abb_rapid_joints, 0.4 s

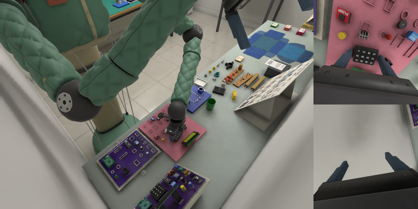R joints 67 -4 -49 93 -4 -116 -41, 863 150 1492, 78 -27 -57, -58 4 -81, 110. L joints 34 38 -68 100 45 -81 72, 630 163 811, 0 0 -100, -27 96 0, 77. Torso joints 945. Camera 982 -190 1649, -53 37 -76, 62 78 -6
T_ROB_R: MoveAbsJ [67.0,-4.3,-48.6,93.2,-3.9,-116.4,-40.9], vmax, fine, tool0;
T_ROB_R: g_MoveTo 110.0;
T_ROB_L: MoveAbsJ [33.5,38.5,-68.2,99.8,45.0,-80.7,72.1], vmax, fine, tool0;
T_ROB_L: g_MoveTo 77.0;
Set_torso [944.9];

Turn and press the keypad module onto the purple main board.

T_ROB_L: MoveAbsJ [33.5,38.4,-68.1,99.8,45.2,-80.7,72.0], vmax, fine, tool0;
T_ROB_L: g_MoveTo 37.0;
